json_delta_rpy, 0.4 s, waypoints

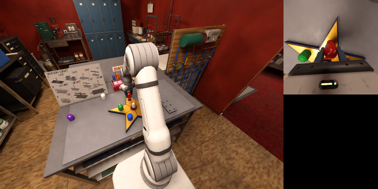R 585 -51 973, 0 0 -100, 29 -96 0, 41. Base. Camera -2 113 1529, 66 -32 -68, -44 -90 0

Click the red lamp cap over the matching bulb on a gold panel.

{"arm": {"position": {"x": 0.0, "y": 0.0, "z": -30.0}, "rotation": {"roll": -0.1, "pitch": 0.3, "yaw": -12.3}, "grip": 0.27}, "base": {"forward": 0.2, "left": 0.0, "turn_left": 0.0}}
